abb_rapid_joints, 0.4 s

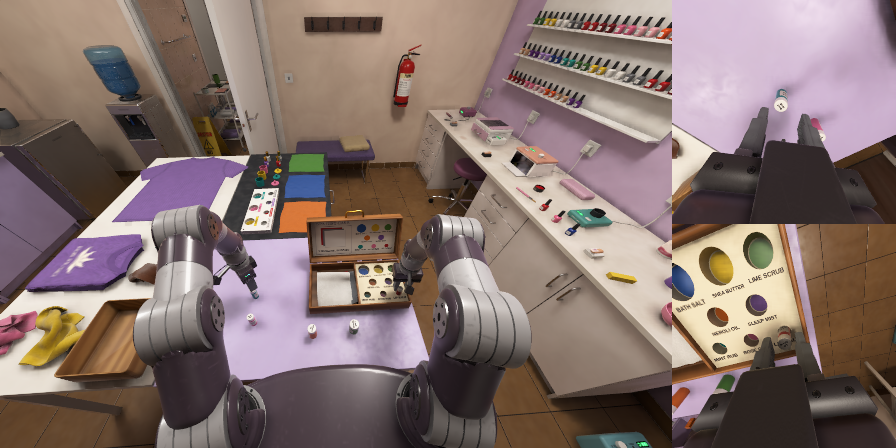R joints 14 27 54 72 1 27 -8, 441 -280 890, 1 0 -100, -10 -99 0, 32. L joints 13 45 20 87 0 29 -64, 479 290 914, -1 0 -100, -78 -63 0, 44. Torso joints 785. Base. Camera 24 -5 1663, 70 -4 -71, -6 -100 0
T_ROB_R: MoveAbsJ [13.6,26.9,54.3,71.8,0.6,26.6,-8.3], vmax, fine, tool0;
T_ROB_R: g_MoveTo 31.9;
T_ROB_L: MoveAbsJ [13.5,44.5,19.8,86.8,-0.4,29.1,-64.2], vmax, fine, tool0;
T_ROB_L: g_MoveTo 43.9;
Set_torso [784.8];
Set_base [0.0,0.0,0.0];

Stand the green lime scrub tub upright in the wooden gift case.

T_ROB_R: MoveAbsJ [12.1,21.2,54.7,76.2,0.5,27.4,-8.1], vmax, fine, tool0;
T_ROB_R: g_MoveTo 38.9;
T_ROB_L: MoveAbsJ [13.5,44.5,19.9,86.8,-0.4,29.0,-64.3], vmax, fine, tool0;
